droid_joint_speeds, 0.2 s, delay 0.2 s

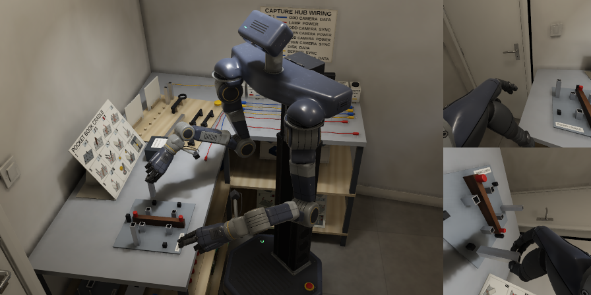R joints 27 -6 -17 123 10 -64 -71, 459 -255 158, 49 -49 -72, 71 70 1, 15, tips 15 31 124, 24 61 125, 7 61 125, -10 43 56, -22 42 51. L joints 52 17 -36 105 56 -74 -8, 502 175 198, 15 -58 -80, -95 15 -28, 96, tips 15 12 123, 23 -106 124, 6 -106 125, -10 -40 66, -21 -39 60. Torso joints 637. Base. Camera 925 1011 1260, -44 -67 -60, -82 57 -5

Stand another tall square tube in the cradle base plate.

[0.00, 0.00, 0.00, -0.03, 0.02, 0.04, -0.02, 1.00, 0.000, 0.000, 0.000, 0.000, 0.000, 0.000, 0.000, 0.000, 0.000, 0.000, 0.000, 0.000, 0.000, 0.000, 0.000, 0.00, 0.01, 0.00, -0.01, 0.00, 0.00, 0.00, 0.00, 0.000, 0.000, 0.000, 0.000, 0.000, 0.000, 0.000, 0.000, 0.000, 0.000, 0.000, 0.000, 0.000, 0.000, 0.000, 0.000, 0.000, 0.000, 0.00]
